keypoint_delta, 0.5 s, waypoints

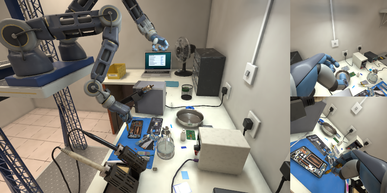R -117 402 555, 8 99 10, 98 -6 -20, 1, tips 13 33 103, 20 46 105, 4 48 105, -9 32 49. L 72 128 786, -14 71 -69, -98 0 20, 14, tips 14 -21 91, 14 -58 92, 5 -36 62, -9 -34 55. Camera 516, -3 45 89, 100 6 0

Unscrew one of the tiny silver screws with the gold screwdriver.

R499499500506501499497501500t501515494i498493497m501490495r500500500 L500500500496499501504499499t500500500i501500500m500500500r500500499
